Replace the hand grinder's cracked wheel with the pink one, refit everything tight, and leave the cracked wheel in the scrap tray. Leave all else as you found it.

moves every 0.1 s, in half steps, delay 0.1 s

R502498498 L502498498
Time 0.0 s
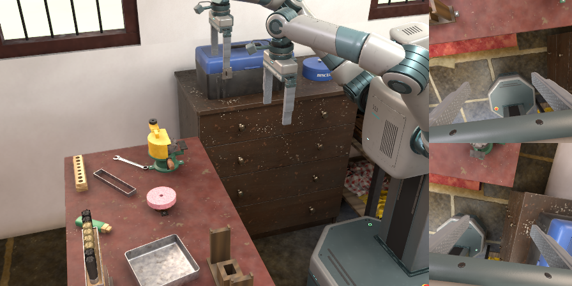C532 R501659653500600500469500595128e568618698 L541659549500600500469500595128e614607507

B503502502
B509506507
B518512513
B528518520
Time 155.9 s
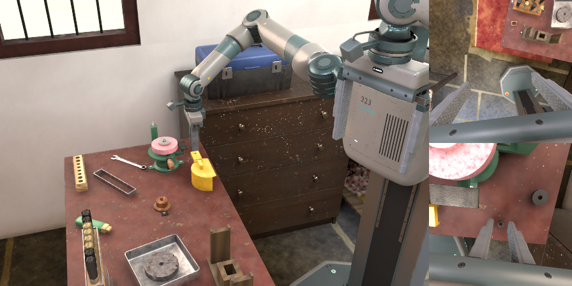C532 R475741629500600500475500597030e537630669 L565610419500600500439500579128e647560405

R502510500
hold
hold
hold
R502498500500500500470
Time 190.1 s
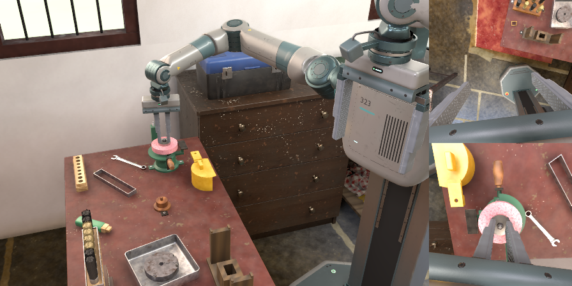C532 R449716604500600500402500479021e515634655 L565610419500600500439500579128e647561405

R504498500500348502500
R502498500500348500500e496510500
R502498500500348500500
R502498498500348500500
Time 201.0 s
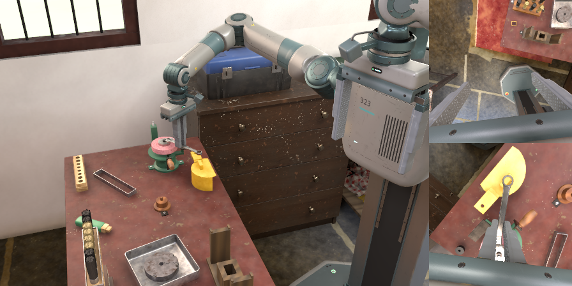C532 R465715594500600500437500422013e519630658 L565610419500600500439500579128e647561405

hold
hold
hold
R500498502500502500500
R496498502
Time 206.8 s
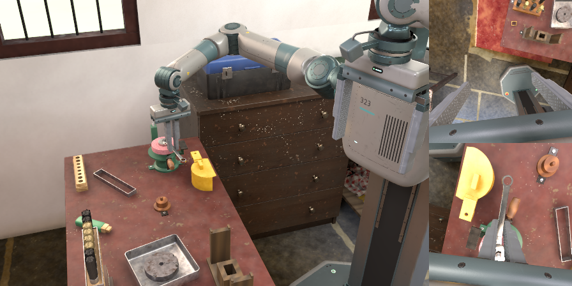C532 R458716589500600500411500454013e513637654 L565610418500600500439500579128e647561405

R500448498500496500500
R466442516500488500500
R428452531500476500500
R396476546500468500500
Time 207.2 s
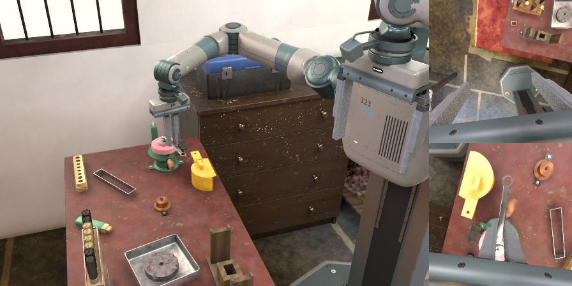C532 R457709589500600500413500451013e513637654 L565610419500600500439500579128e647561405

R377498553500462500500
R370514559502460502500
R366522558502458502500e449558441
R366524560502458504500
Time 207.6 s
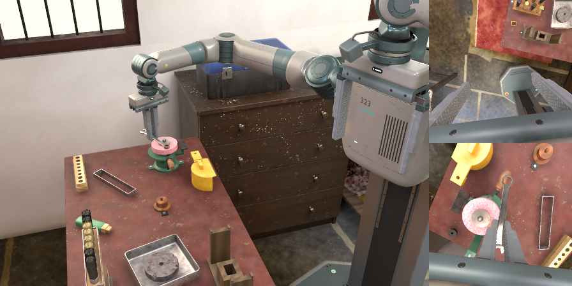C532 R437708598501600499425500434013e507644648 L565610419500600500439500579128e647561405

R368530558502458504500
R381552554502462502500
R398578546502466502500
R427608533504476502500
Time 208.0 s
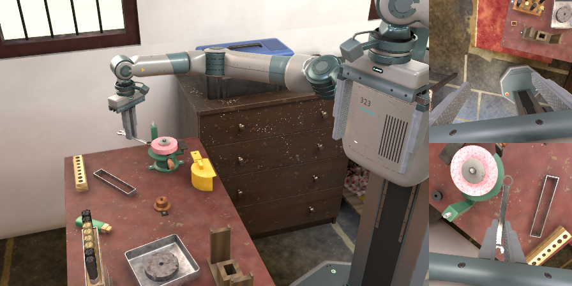C532 R417714607501600498441499419013e498652637 L565610419500600500439500579128e647561405

R457626521
R481626510
R493614505
R500586502502498502500
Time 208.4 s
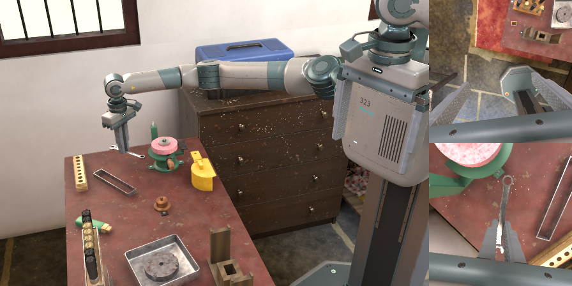C532 R409733610501600499447500415013e493660627 L565610419500600500439500579128e647561405

R502558500
R502530500
hold
hold
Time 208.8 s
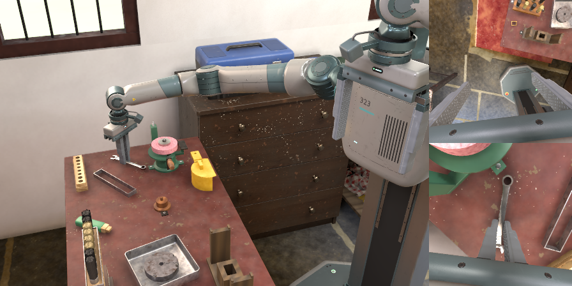C532 R409743610500600500448500415013e493665625 L565610419500600500439500579128e647561405

hold
R504498500500500500515
R502496500
R504494500
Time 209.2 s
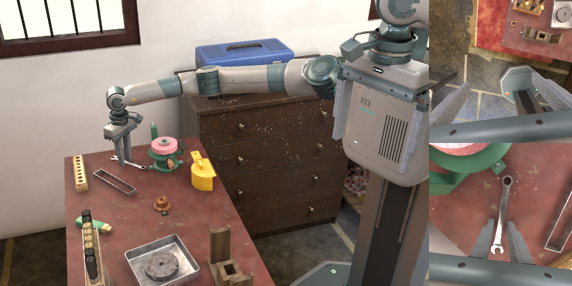C532 R409743610500600500448500415028e493665625 L565610419500600500439500579128e647561405

R504490500
R504472500
R502448500
R502414498
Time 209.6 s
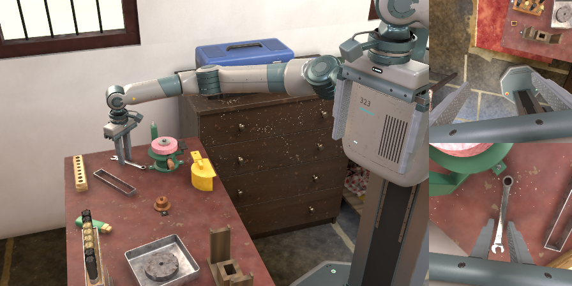C532 R409741611500600500448500415028e493665625 L565610419500600500439500579128e647561405

R502386498
R506366499
R512360497500502500503
R534368488500510500500
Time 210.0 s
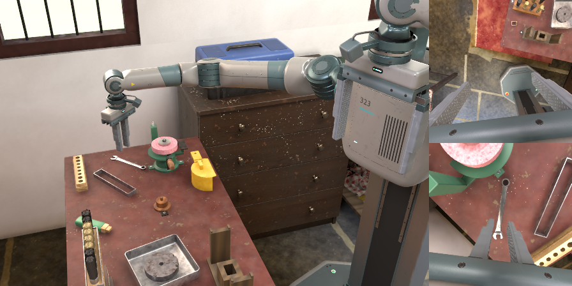C532 R409725610500600500448500415028e493659628 L565610419500600500439500579128e647561405

R559386479500516500500
R589422466500526500500
R612456457498532500500
R629488451498536498500
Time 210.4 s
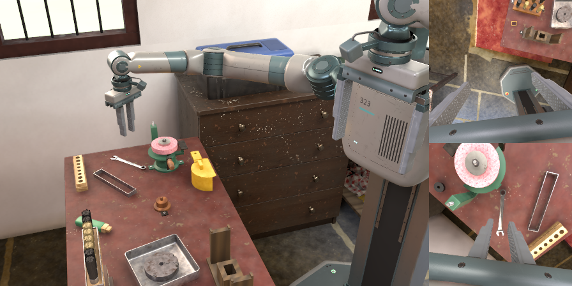C532 R418708607499600500440500420031e496652635 L565610419500600500439500579128e647561405

R635508448498536498500
R638518446498538498500
R638524444498538498500
R640524445498538498500
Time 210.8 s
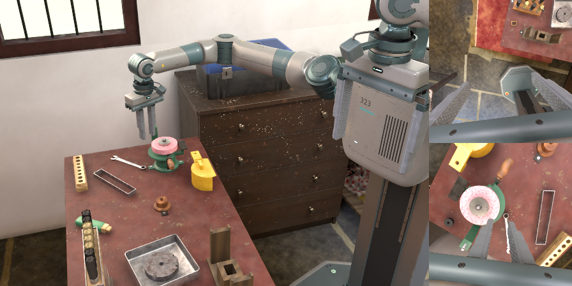C532 R437709599498600501426499433031e506645647 L565610419500600500439500579128e647561405

R640524445496538498500
R638524444496538498500
R638524446497538496500
R636524446498538496500
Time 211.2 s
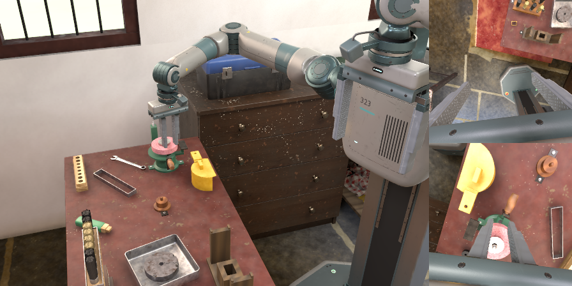C532 R458712590498600500414499450031e513637654 L565610419500600500439500579128e647561405

R631524448498536498500
R612520455498532498500
R589516465498526498500
R557508477
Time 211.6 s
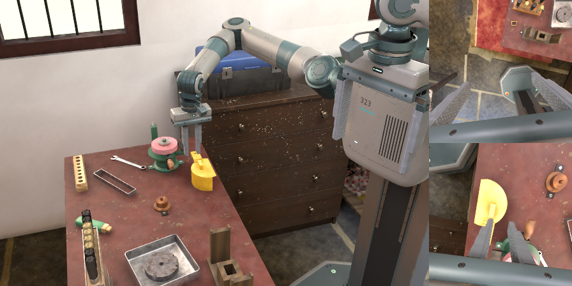C532 R477716582499600500406499467031e516633656 L565610418500600500439500579128e647561405

R532504488
hold
hold
hold
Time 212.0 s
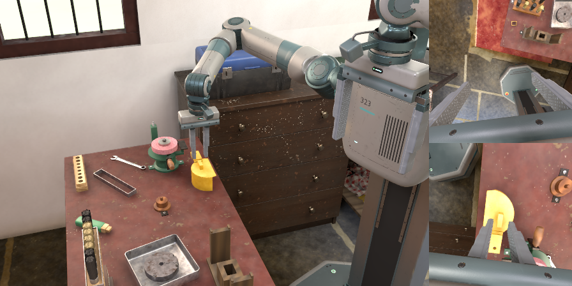C532 R482717580500600500404500472031e516633656 L565610419500600500439500579128e647561405

hold
R502512500
R502528500
R502544500500502500500
R502550500
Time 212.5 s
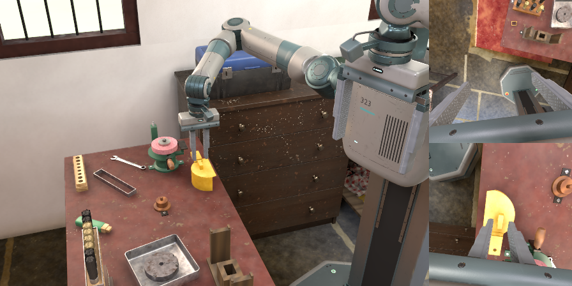C532 R482720580500600500404500472031e516633656 L565610419500600500439500579128e647561405

R502542500
R504530500
R504516500
hold
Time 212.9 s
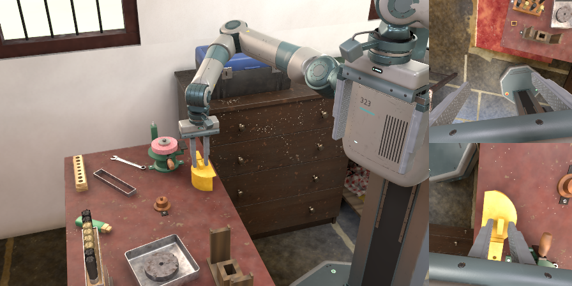C532 R482727580500600500404500473031e515635655 L565610419500600500439500579128e647561405

hold
hold
R502498500500500500469
hold
hold
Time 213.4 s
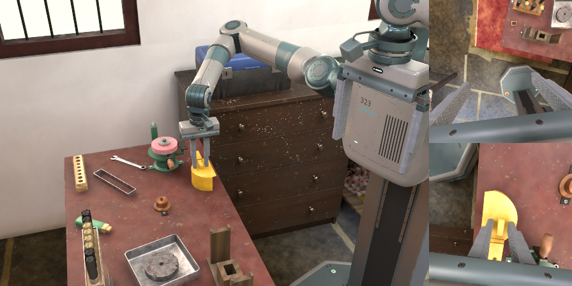C532 R482727580500600500404500473019e515635655 L565610419500600500439500579128e647561405

hold
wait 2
R502476500
R502450500
R498414502
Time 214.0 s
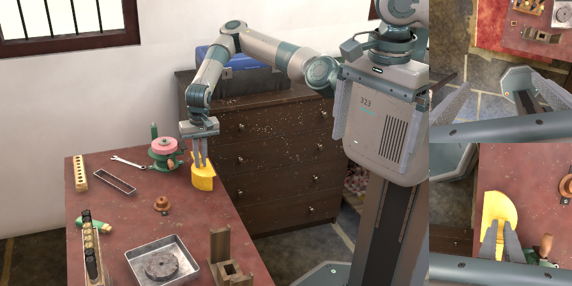C532 R482726580500600500404500473013e515635655 L565610419500600500439500579128e647561405

R491388505
R474376517
R454376529
R432392542
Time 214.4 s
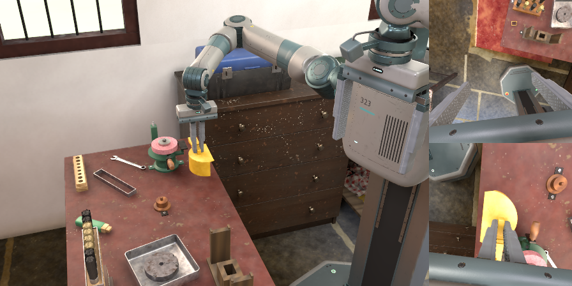C532 R480710582500600500404500473013e517631657 L565610419500600500439500579128e647561405

R415410554500498500500e500502500
R402428561e491516495
R395440566
R391446567
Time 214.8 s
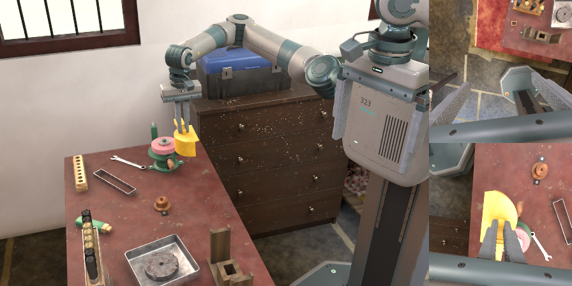C532 R466696590501600499404501472013e519630657 L565610419500600500439500579128e647561405

R391454569
R395478566
R406512557
R435552540
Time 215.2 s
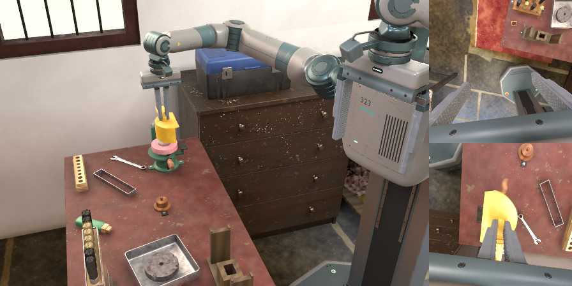C532 R449690601501600499404501472013e515634655 L565610419500600500439500579128e647561405

R465578524
R487576510
R500560504
R502534500
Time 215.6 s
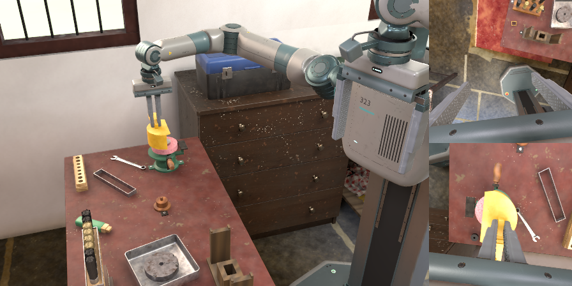C532 R442701605501600499404500472013e512637653 L565610419500600500439500579128e647561405

hold
hold
hold
hold
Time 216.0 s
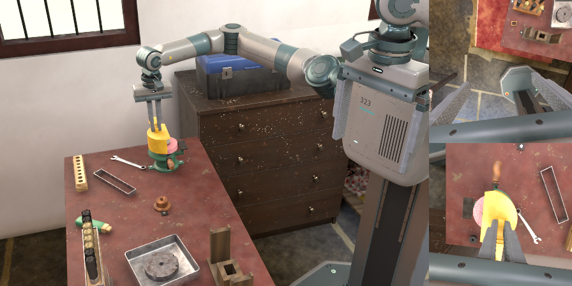C532 R442705605500600499404500472013e513637653 L565610419500600500439500579128e647561405

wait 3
R504494498
hold
hold
R504498500
R504502500502498502500
R506506499
R504508498
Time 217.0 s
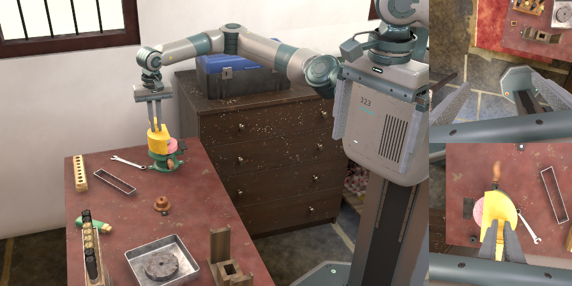C532 R442705605500600500404500472013e513637653 L565610419500600500439500579128e647561405

R504510500500500500500
R502510500
R502512498
R502510498
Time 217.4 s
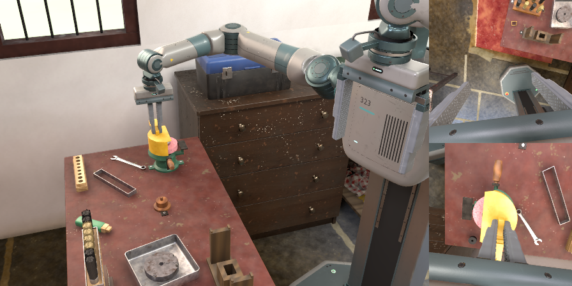C532 R443707605500600500404500471013e513637653 L565610419500600500439500579128e647561405

R504510500
R504510500
R504508500
hold
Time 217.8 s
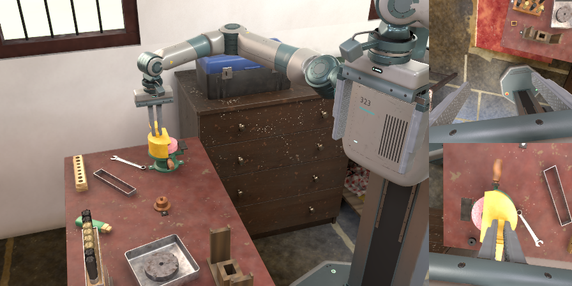C532 R443709605500600500404500471013e513637653 L565610419500600500439500579128e647561405

hold
hold
R502498498500500500515
hold
R502496498
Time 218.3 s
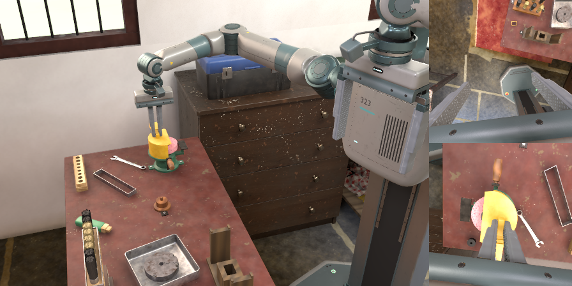C532 R443710605500600500404500471015e513637653 L565610419500600500439500579128e647561405

R502490500
R504470500
R504450502500496502519
R508434515500474502500
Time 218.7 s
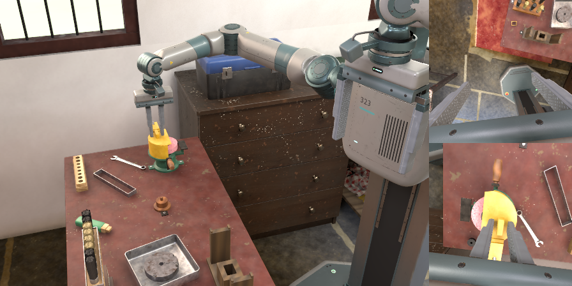C532 R443709604500600500404500471028e513637653 L565610419500600500439500579128e647561405

R512432530500446500500
R517452546500418500500
R519480557502400500500
R521506561502390500500
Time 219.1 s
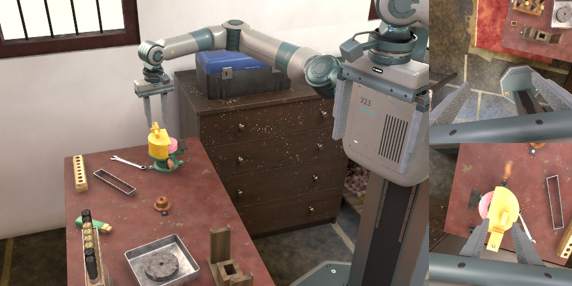C532 R444700608500600499413500450047e515634655 L565610419500600500439500579128e647561405

R523520563500384500500
R523524563500382500500e538468523
R522526565500382500500
R522526565500382502500
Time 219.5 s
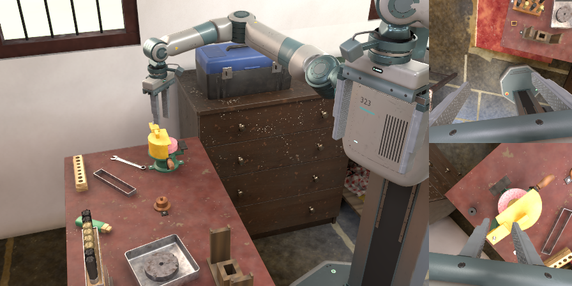C532 R447702618500600500458500409047e521627659 L565610419500600500439500579128e647561405

R522528565500382502500
R522532565500382502500
R523540563500382500500
R523554563502382500500
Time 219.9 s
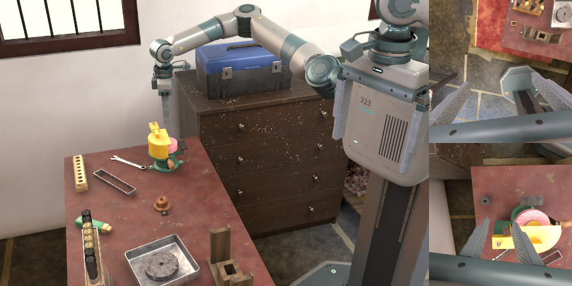C532 R450707628500600500520500402047e527622662 L565610419500600500439500579128e647561405

R521570563502386500500
R518592553500402500500e502518504
R515608542500424500500
R511602526500452500500
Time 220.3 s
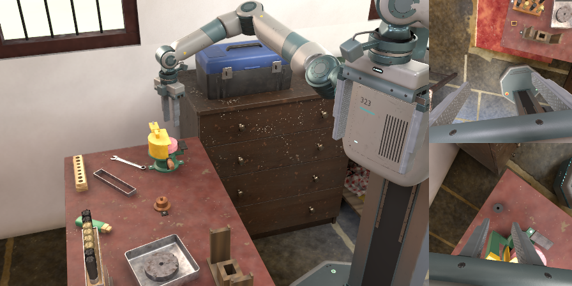C532 R453717638500600500573500432047e529621663 L565610419500600500439500579128e647561405

R506584513
R503552504
R504526500
hold
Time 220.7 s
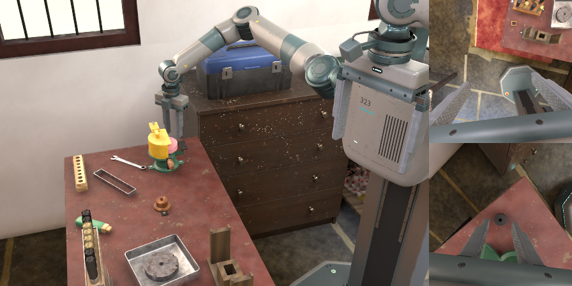C532 R454732641500600500585499448047e527625662 L565610419500600500439500579128e647561405

hold
hold
hold
R500508500500512502500
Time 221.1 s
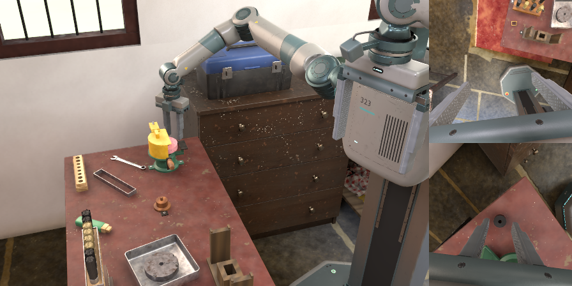C532 R454733641500600500586500448047e526626662 L565610419500600500439500579128e647561405

R500520500500524502500
R500536500500528500500
R502544500500524500500
R502540500
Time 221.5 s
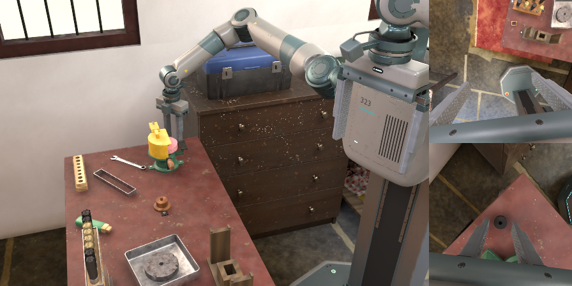C532 R454737641500600500579500439047e526627662 L565610419500600500439500579128e647561405

R502530500
R502516500
hold
hold
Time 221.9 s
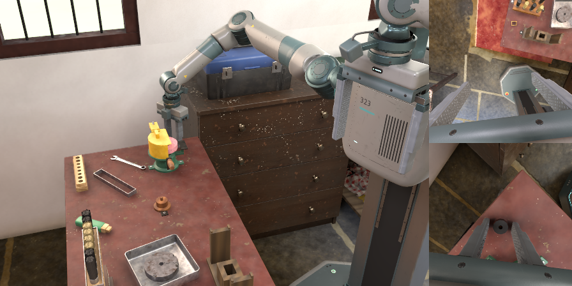C532 R454742641500600500577500436047e523629661 L565610419500600500439500579128e647561405

hold
R502498498500502500460
R502498498500502500460
R502496500500500500460
R502496500500500500490
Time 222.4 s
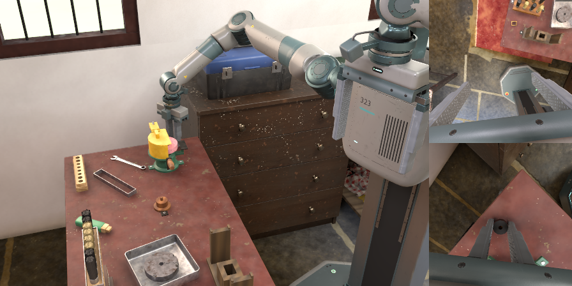C532 R454742641500600500576500435029e523629661 L565610419500600500439500579128e647561405

R502496500500500500490
R502496500500500500490
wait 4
R502474498
R502446498
R502406498500494502500
